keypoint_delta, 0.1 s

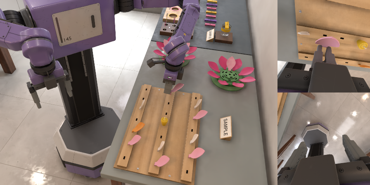R -274 606 588, 0 100 0, -86 0 -51, 94. L 130 746 775, -6 100 1, -25 -1 -97, 11. Base. Camera 840, 1 70 71, 100 -1 0

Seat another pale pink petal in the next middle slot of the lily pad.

L530460517499501513509500499 B500500500
